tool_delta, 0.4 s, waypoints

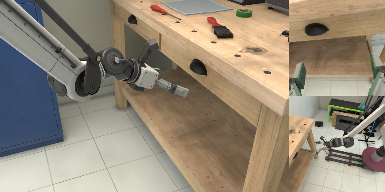R 84 440 827, 74 47 48, 52 3 -85, 126. Camera 1225, 0 51 86, 100 1 0

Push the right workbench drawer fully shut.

done
